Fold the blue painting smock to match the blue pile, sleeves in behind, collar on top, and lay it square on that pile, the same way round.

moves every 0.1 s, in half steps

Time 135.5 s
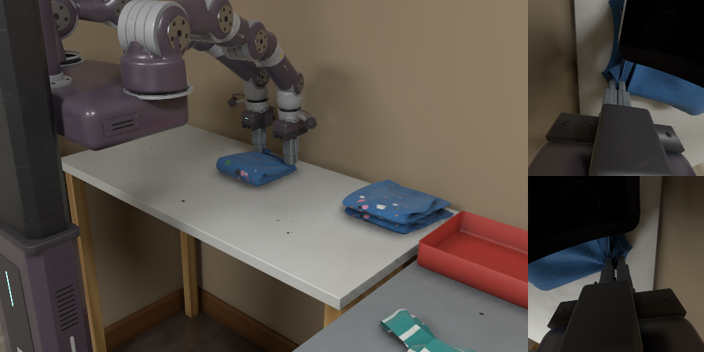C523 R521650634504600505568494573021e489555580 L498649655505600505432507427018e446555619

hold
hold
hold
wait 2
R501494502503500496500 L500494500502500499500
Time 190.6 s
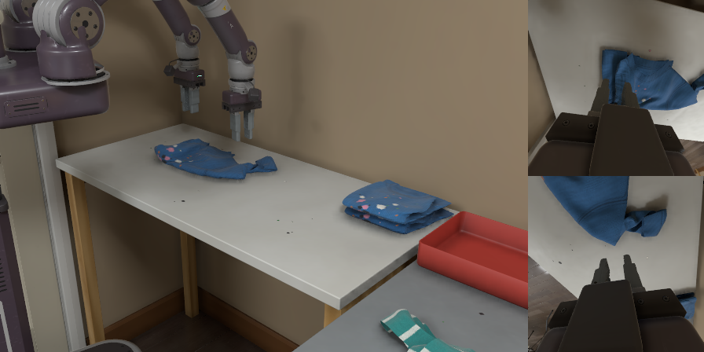C523 R486627620500600500584500555028e454519583 L444626683500600500573500431026e410515654

L542498477500508500500 B498499524
L541498475499510498500 B498499524
L539498476501510497500 B498499524
L539498476500510500500 B498499524
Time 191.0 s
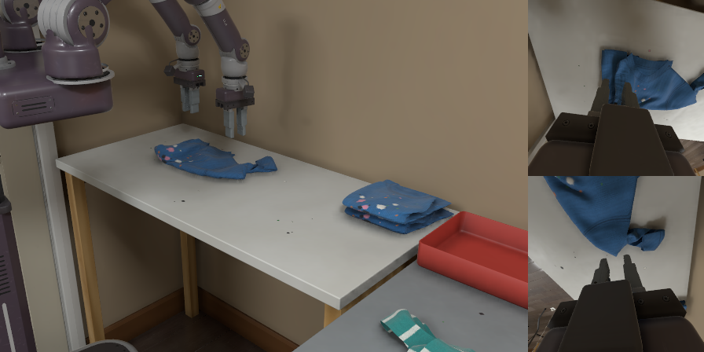C523 R481627627500600500580500561028e451519588 L444627683500600500573500432026e407518653

L540496478500510500500 B498499523
L537498479500508500500 B499499522
L537498479499508498500 B499499521
L535498480499508498500 B498500520
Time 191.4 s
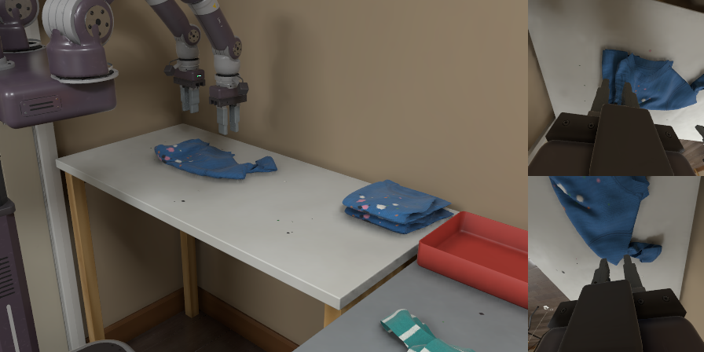C523 R476627634500600500575500566028e449519593 L444626683500600500573500432026e405520652

L532498480500508500500 B498500519
L529498482502506499500 B499499518
L528498484502506499500 B499499516
L526500485500506500500 B499500515
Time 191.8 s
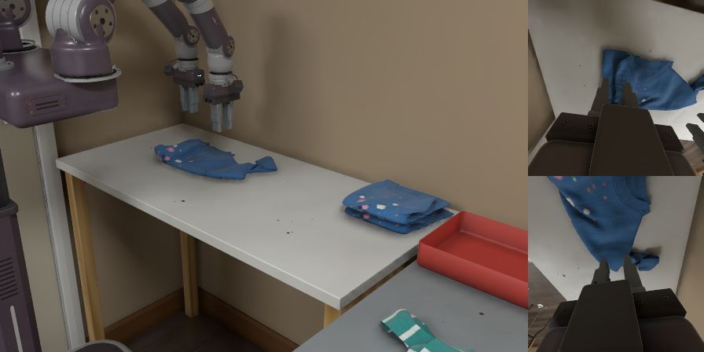C523 R472626639500600500571500570028e447519597 L444627683500600500573500432026e403523650

L523498487500506500500 B499500513
L516498488 B499499511
L513498490499504498500 B499499510
L511496491 B499500508
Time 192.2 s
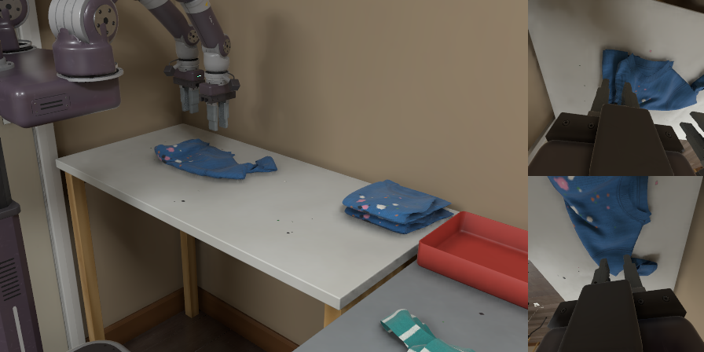C523 R469627642500600500569500572028e445519599 L444627683500600500573500432026e402524650

L509498492500502500500 B499500505
B500500503
L501498497
hold
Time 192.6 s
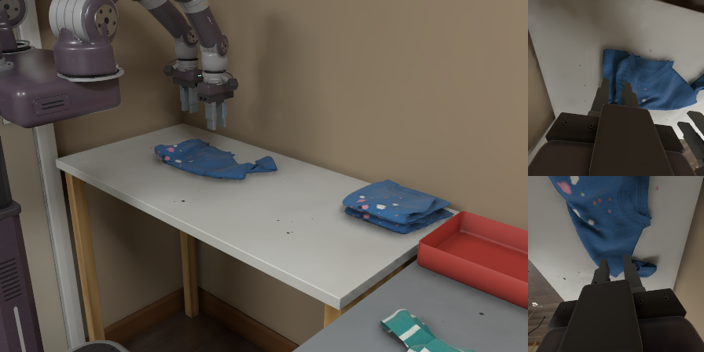C523 R467627643500600500568500573028e445519600 L444627683500600500573500432026e402525649

hold
hold
R499500498500500500504 L499500498500508500506
R500502500 L501502497500518500500
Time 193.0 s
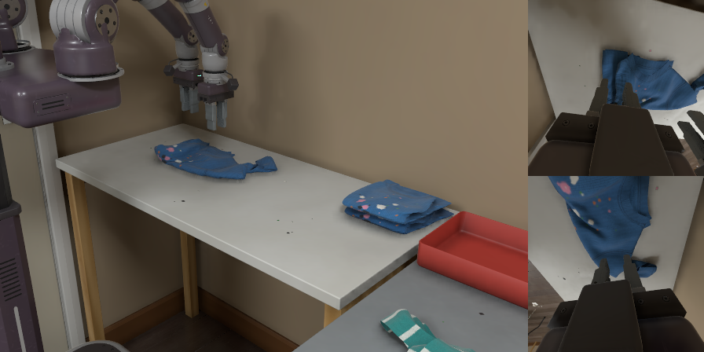C523 R468627643500600500568500573028e445520600 L444627683500600500573500431029e402525649

R503502501 L503504498500522500500
R503504501 L503504498500524500500
R503504501 L502504499500524500500
R503504501 L501504497500526500500
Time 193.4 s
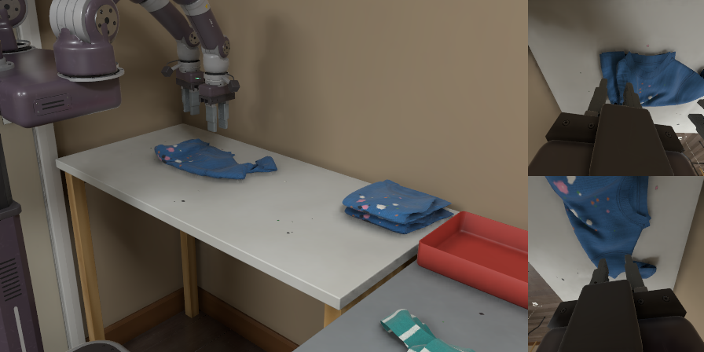C523 R468628644500600500568500573032e445521600 L445628683500600500560500420032e402527649

R504506503 L501504497500526500500
R504508503 L503504498502528499500
R504508503 L504504500502528499500
R504508503 L503504498500528500500
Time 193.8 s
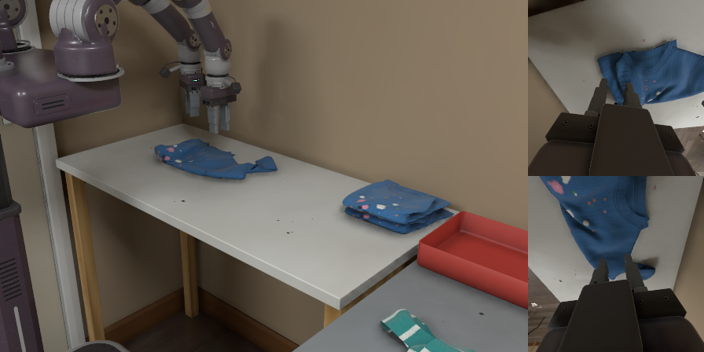C523 R469630645500600500568500573032e446523601 L445629683500600500542500409032e403528649

R505510504 L503506498500530500500
R507510505 L503506498500532500500
R506510503 L503506498500532500500
R505510504 L503506496499532498500
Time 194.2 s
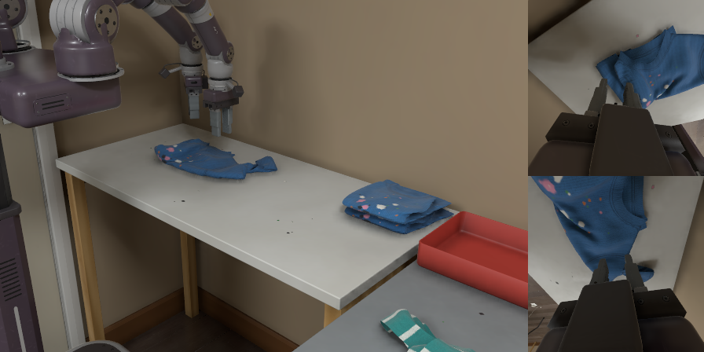C523 R471632646500600500568500573032e447527602 L447631683499600500517500401032e404530649

R505510504 L503506498499530498500
R506510506 L502506499500530500500
R506510503 L503506498500532500500
R506510503 L503504498500532500500
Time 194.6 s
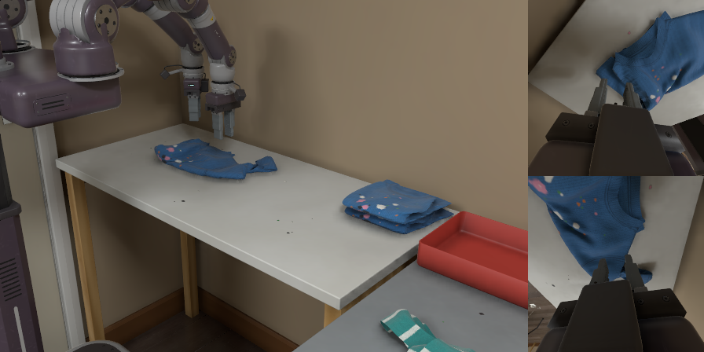C523 R472635647500600500568500573032e448530602 L447633683500600500493500400032e404533649

R505510504 L503504498500530500500
R505510504 L503506498500530500500
R505510504 L503506498500530500500
R505510504 L502504499502530499500
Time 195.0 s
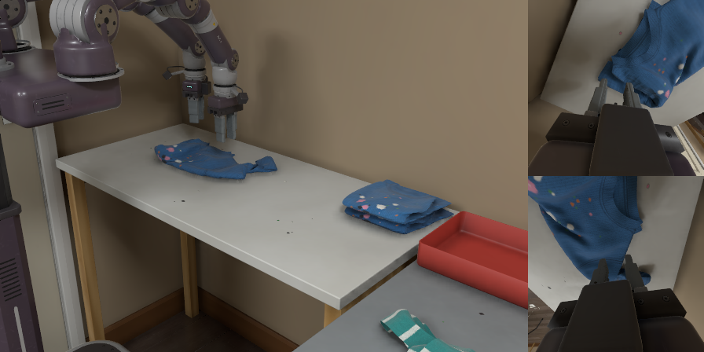C523 R474638649500600500568501573032e449534603 L449634683499600500470499405032e405535649

R505508504 L502506499502530499500
R504506503 L503504498500528500500
R503506501 L503504496500526500500
R503506501 L501504497499526498500
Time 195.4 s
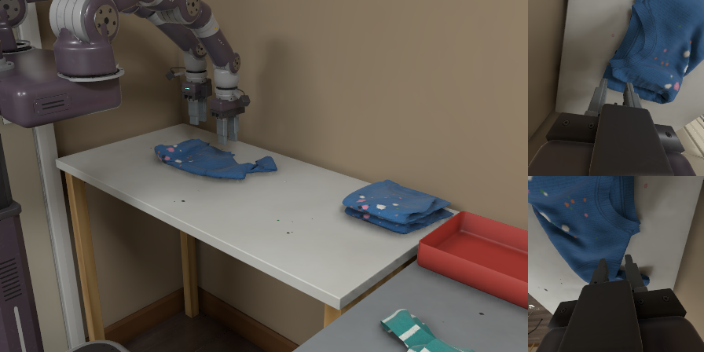C523 R475640650500600500568501573032e449537603 L450636683500600500450500413032e405537649

R504504503 L502504499499524498500
R503504501 L502504499500522500500
R500504500 L502504499500522500500
R500500500 L501502497500520500500
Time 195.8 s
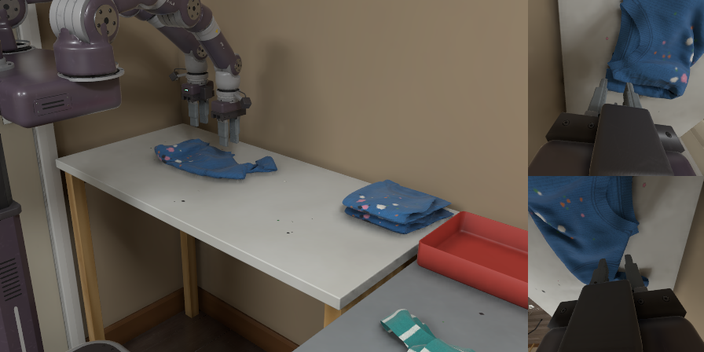C523 R476641650500600500568500573032e449539603 L450637683500600500437500422032e405539649

L499500498500512500500
R499498498 L499498498
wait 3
R499498498
R497498499
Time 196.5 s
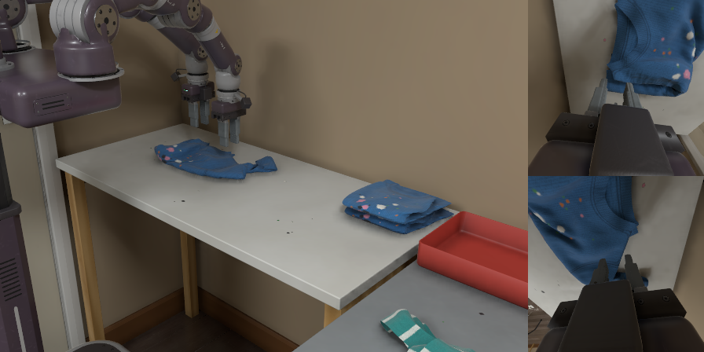C523 R476641650500600500568500573032e449540604 L450638683500600500431500427032e405539649

L496498497
hold
hold
hold
